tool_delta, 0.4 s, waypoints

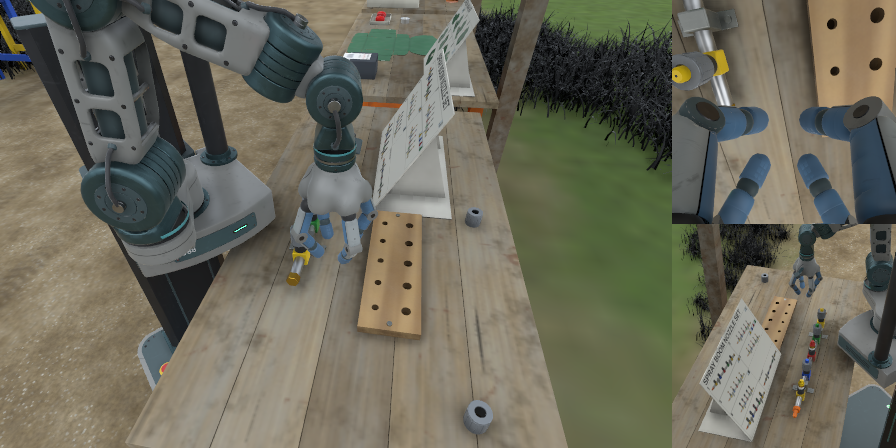R -8 445 474, -1 100 1, 43 1 -90, 44, tips 0 -32 158, 32 0 157, 0 31 158, -31 0 158. Base. Camera 588, -1 65 76, 100 2 0

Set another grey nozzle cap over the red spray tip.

R525595513499500437501t500500500i501500500m500501500r500500500 B500500500
